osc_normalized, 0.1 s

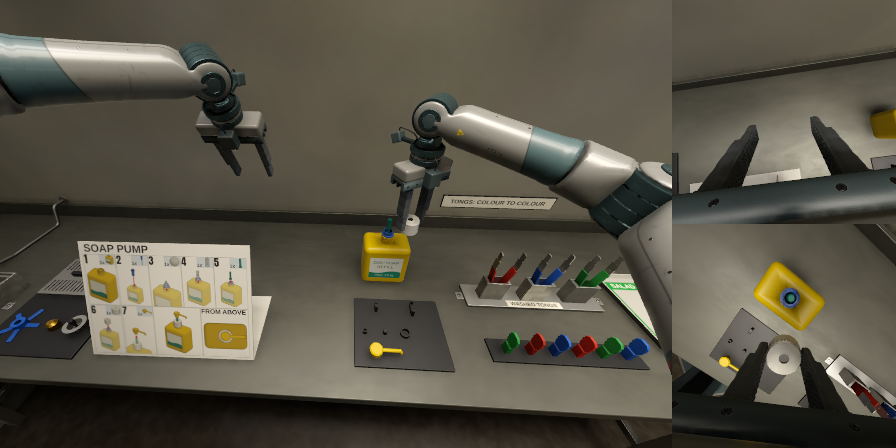R 654 -163 280, 0 0 -100, 47 -88 0, 46. L 733 244 377, 42 0 -91, -1 -100 0, 75. Base. Camera 143 4 679, 78 3 -63, 4 -100 0

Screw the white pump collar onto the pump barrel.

[0.050, 0.028, 0.000, 0.000, 0.000, 0.000, 0.39, 0.000, 0.000, 0.000, 0.000, 0.000, 0.000, -0.17, 0.000, 0.000, 0.000]
